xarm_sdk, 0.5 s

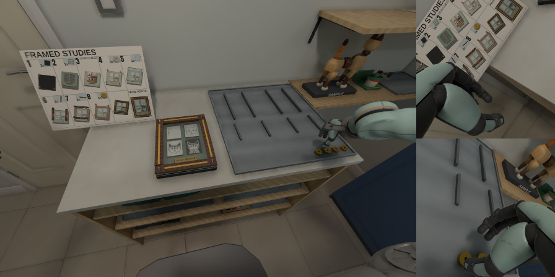R 409 -500 91, 0 2 -100, 82 -57 -1, 36, tips 13 15 105, 20 64 105, 5 64 105. L 436 442 177, 0 0 -100, -97 25 0, 11, tips 13 -23 104, 13 -56 105, 6 -36 62. Base. Head -12 42. Camera 139 -16 513, 63 -15 -76, -20 -98 3
right.set_servo_cartesian([409.5, -500.0, 91.2, -179.5, -0.7, 55.2])
right.set_gripper_position(382)
right.move_thumb(12.6, 14.9, 104.5)
right.move_index(20.4, 63.9, 105.4)
right.move_middle(5.3, 63.5, 105.2)
left.set_servo_cartesian([435.9, 442.2, 177.2, -179.7, -0.1, -104.4])
left.set_gripper_position(111)
left.move_thumb(12.6, -23.0, 104.3)
left.move_index(12.6, -55.9, 105.0)
left.move_middle(5.7, -36.4, 62.1)
base.move(0.0, 0.0, 0.0)
head.move(-11.5, 42.5)

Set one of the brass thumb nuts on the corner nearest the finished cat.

right.set_servo_cartesian([405.8, -620.7, 85.5, -180.0, -0.1, 46.0])
right.move_thumb(12.8, 14.2, 104.5)
right.move_index(20.0, 64.4, 105.2)
right.move_middle(5.4, 64.3, 105.3)
left.set_servo_cartesian([436.0, 442.0, 177.2, -179.8, -0.1, -104.4])
left.set_gripper_position(108)
left.move_thumb(12.7, -23.3, 103.9)
left.move_middle(5.7, -36.4, 62.2)
base.move(0.0, -0.1, 0.0)
